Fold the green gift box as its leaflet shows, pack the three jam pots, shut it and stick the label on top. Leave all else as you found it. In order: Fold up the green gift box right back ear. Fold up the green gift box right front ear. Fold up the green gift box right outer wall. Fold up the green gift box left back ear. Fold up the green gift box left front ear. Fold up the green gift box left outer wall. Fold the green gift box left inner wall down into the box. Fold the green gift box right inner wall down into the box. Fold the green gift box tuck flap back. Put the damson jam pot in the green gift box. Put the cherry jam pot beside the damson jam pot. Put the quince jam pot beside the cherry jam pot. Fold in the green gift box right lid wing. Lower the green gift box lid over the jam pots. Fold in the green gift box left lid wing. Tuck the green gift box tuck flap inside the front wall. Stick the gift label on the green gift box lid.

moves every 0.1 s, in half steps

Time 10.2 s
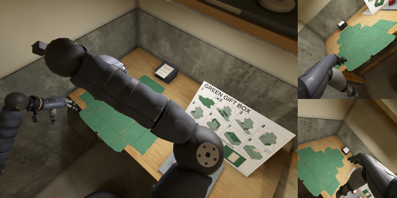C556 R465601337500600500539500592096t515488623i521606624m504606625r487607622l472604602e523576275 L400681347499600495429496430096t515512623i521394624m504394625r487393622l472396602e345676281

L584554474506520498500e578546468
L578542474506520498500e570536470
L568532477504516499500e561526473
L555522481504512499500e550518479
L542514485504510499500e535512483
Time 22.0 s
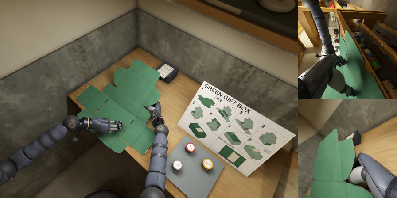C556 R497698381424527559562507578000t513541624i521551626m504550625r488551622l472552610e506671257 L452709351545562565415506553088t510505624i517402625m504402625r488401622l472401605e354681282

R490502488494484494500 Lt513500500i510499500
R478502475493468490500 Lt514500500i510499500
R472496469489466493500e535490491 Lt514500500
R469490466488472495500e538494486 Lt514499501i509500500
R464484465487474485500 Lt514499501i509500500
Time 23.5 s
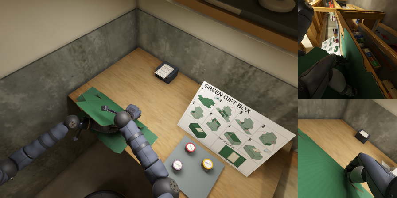C556 R475698357491599507542498591000t513546622i520553626m504550625r488551622l472552610e517660265 L453709352544562565415505553089t515505624i522401625m504402625r488401622l472401605e355680282

R496512499497502490500t501497500i503497499m499500500
R514500510500500527500i501497499
R530494522502498556500 Li506500500
R543498539505502563500t501501499i500497499m501499499 Lt505498501i501500500m500501500
R551506549505510559500t501500500i500498499m501499500 Lt502492501i500502500m500502500
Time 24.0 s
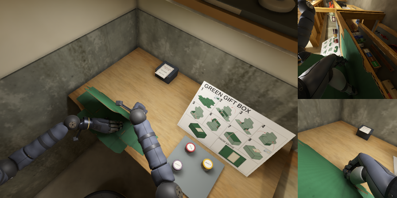C556 R480697363457590510543511590000t514543622i522552626m504550625r488551622l472552610e520661261 L453709352544562564415505553088t513505625i520402626m504402625r488401622l472401605e355680282

R552520555506518542500 Lt502486502i500505501m500504500
R552532555507526523500 Lt504484502i502506501
R543536537507526508500t500501500 Lt505487501
R535532510508522498500i499498500e500512485 Lt506494501i503505501
R542524475510516493500 Lt506500500i503504501m500499500
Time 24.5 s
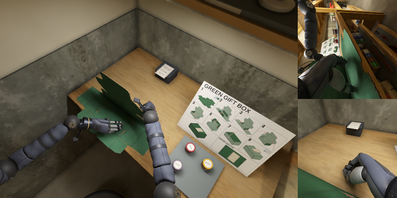C556 R492704371449582525558512581000t515542623i522552626m504550625r488551622l472552610e519663261 L452710351545563564416506553077t509495625i517401625m504405625r488401622l472401605e355680282

R555514446510510491500 Lt506503500m500498500
R559506438502506487500t501500500i500501500m500501500r500501500l500502500 Lt506504500i504503500m500497500
R555500446494504481500t500496501i500504501m500504500r500504500l500505500 Lt507505500i504502500
R547498456482502476500t500494501i500506500m500507500r500506500 Lt506505500i504500500
R536496462475500474500i500506500l500505500
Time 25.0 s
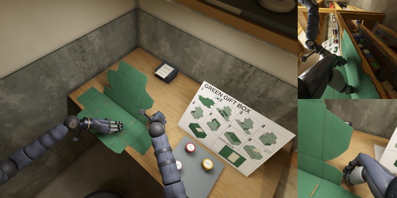C556 R507705355465591523563505577002t514538624i521553626m504555625r488556622l472557610e529666247 L453710351545563564416506553081t509498625i517402625m504403625r488401622l472401605e355680282

R517494466475498474500t500489500i500513500m500511500r500507499l500508500 Lt506505500
R499494469478498475500t500489500i500515500m500511500r500511500 Lm500499500
R497496482487500485500i500509498m500509500r500509500l501507500 Lt507505500
R497498497t501496501i500505499r500506500l500507500
L498516501
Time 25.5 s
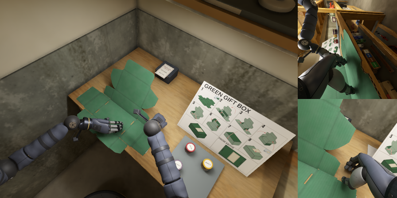C556 R508703349478597511564506577026t515526624i521566626m504567625r488567621l473568610e530664249 L453710351545563564416506553083t508500625i517402625m504402625r488401622l472401605e355680282

R501502502498500501500r500501500
hold
hold
R499502504
hold
Rt500499500i500501500m500501500r500501500l500501500 L498504501
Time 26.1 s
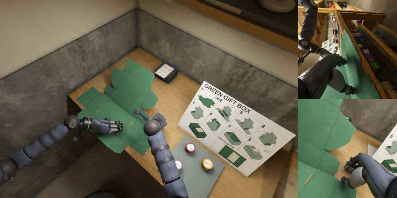C556 R508703349478597510564506577027t515526625i521567626m504567625r488568621l472570610e530663249 L453710351545563564416506554083t509500625i517402625m504402625r488401622l472401605e355680282

R499500502 L498480501
R496498501499498498500t500497500i500503500m500503500r500503500l500503500 L495468512490500509500
R494496500498496499500 L493474531478500517500t502502499i501499500
R494496500498496499500t500496500i500504500m500504500r500504500l500504500e504490507 L488486552462502526500
R495498504498496499500 L485492574446502537500
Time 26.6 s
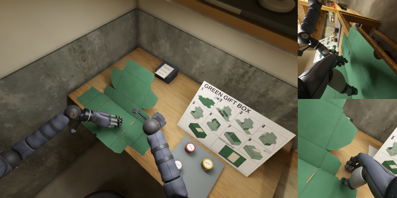C556 R507703349478597509562507578034t515523625i521571626m504571625r487571621l472573610e531663250 L451705357536577552416504553087t515504624i521401625m504402625r488401622l472401605e358676294

R495498504t500497500i500503500m500503500r500503500l500503500 L485492582439502541500t500501500
R493500504499498498500 L487494569448502535500
R490500503 L488494556459502529500
R485500505501500496500 L488498543467502523500
R475502514502502491500 L493506525481500514500
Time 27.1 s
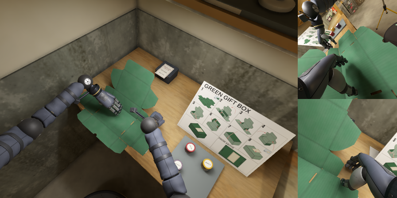C556 R504703351481598508561506579039t515520625i521574626m504574625r487574622l472576610e529662252 L446705373509599510416502554088t515505624i521401625m504402625r488401622l472401605e380657320

R468504520503502491500 L497522509492500507500
R468504520504500493500 L497532503
R473496508505500494500 L499530502
R478484488
R475478474 L498518499
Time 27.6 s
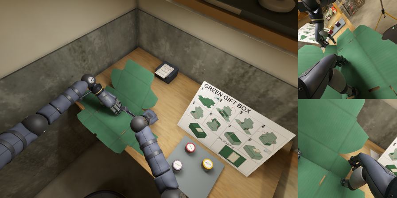C556 R497702353487598511562499579040t515520625i521574626m504574625r487574622l472576610e524663256 L446709374506600507416501554090t516506624i521401625m504402625r488401622l472401605e385654321

R469476474 Lt499498501
R460480479503502497500
R452486485510504491500i500499499 Lt498497501m501499500
R448494493515504487500i500498499e478512504
R444504502515502489500t500501500 Lt498497500
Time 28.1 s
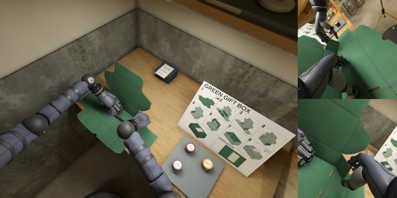C556 R486697347493598518563490577040t515520625i521575625m504574625r487574622l472576610e521666255 L446709374506600507416501554090t516506625i521401625m504402625r488401622l472401605e385655321

R447510510515502493500t500503499i500499500r500495500l500495500 Lm500499500
R457518517511504497500t501510498i500496499m500498499r500497500l500497500 Lt498496500i499500500
R467518523508508498500t501517496i500492499m500496499r500496500l500496500
R472518525506512498500t502523494i500488498m500493499
R477518528505512496500i500490498m500494499r500497500l500497500 L498516501i500501500m501499501
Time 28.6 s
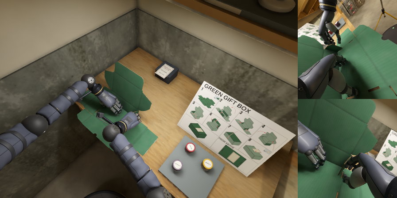C556 R476700352499596529568480571016t516537621i520566624m504570624r487570622l472572610e511669258 L446709374506600507416501554090t515506624i521401625m504401625r488401622l472401605e384655321

R481522533504508493500t501515495i500490498m500493499r500496500l500496500 Lt498495501
R484526538503506489500t500506498i500495499m500495499r500495500l500495500
R488528543502504485500t500507498i500494499m500494499r500496500l500496500e462480534
R495524537500502485500t500501501i500497500m500497500e475474535
R500512521t498482507i501507503m500503502
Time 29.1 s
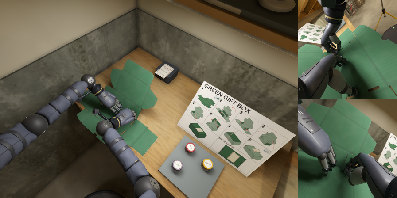C556 R472706361511595531569471567000t517549618i520559623m504561623r487564622l472566610e500665266 L446709375506600507416501554089t515505624i521402625m504401625r488401622l472401605e384655321

R504498501500500500500t498480506i501506502r500501500l500501500
R510480478501496504500t499484504 Lt497495501
R521466464500494506500t500491501i500506501m500503501r500504500l500504500
R535460462498492507500i500506501r500503500 Lm500501500
R544462466498490507500t500495500i500508501m500505500r500505500l500505500
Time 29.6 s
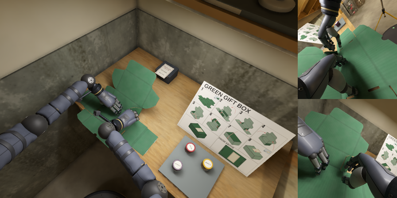C556 R476699355507595531567473569025t515527624i521567625m504566625r487567622l472569610e509666262 L446709375506600508416501554089t515505624i521402625m504401625r488401622l472401605e384655321

R553468475497490505500i500504500e567492471
R548476487497492503500i500501500e554486479
R526490496i500499500
R506500500 Lt497494501
Ri500499500
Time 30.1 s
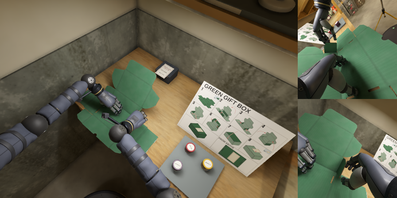C556 R485694351502595530563475573032t515524624i521571626m504570625r487570622l472572610e520665257 L446709374506600507416501554089t515506624i521402625m504401625r488401622l472401605e384655321

R501502504 Li501499500m501501500
hold
hold
R502504506
hold
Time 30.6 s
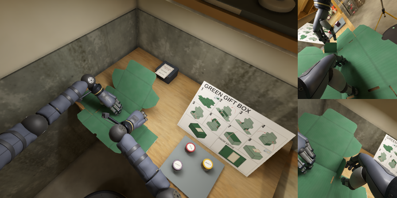C556 R485694351502595530563475573031t515524624i521570626m504570625r487570622l472572610e520665257 L446709375506600508415501553089t515505624i521401625m504401625r488401622l472401605e384655321

R502504506 Lt497494501m500501501
hold
hold
R497500497t500499500i500501500r500501500l500501500
R477486467504496499500
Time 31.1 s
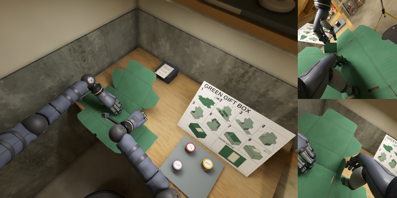C556 R484694350503595531563475573032t515524624i521571626m504570625r487571622l472573610e520665257 L446709375506600507416501554089t515505625i522401625m504401625r488401622l472401605e384655321

R455478434512494492500t500497500i500502500m500502500r500502500l500502500 Lt497493500i499500500
R435500415528488481500e503532455
R414528411539480471500e493538450
R395536421532484469500e456542472
R377530439518494469500e411538502
